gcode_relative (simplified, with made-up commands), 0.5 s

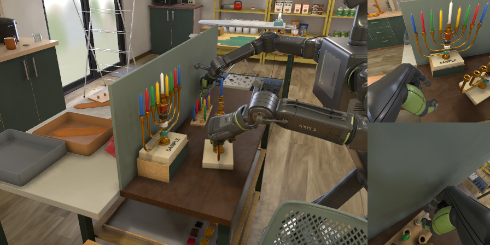R 574 -450 914, 19 5 -98, 26 -97 0, 6, tips 15 31 124, 15 61 126, 7 44 74, -10 40 66, -21 39 60. L 505 327 1071, -9 -50 -86, -99 17 0, 20, tips 15 -23 124, 15 -71 126, 7 -43 74, -10 -40 66, -22 -39 60. Base. Camera 570 1166 1542, 6 -89 -45, -100 -6 0

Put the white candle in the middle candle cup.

T1 G91 G1 X0.0 Y-0.3 Z-3.1 A0.0 B0.0 C0.0 S0.0
T1 M100 (thumb) 0.1 3.2 0.0
T1 M100 (index) 0.9 -6.1 -1.5
T2 G91 G1 X0.0 Y0.0 Z0.0 A0.0 B0.0 C0.0 S19.3
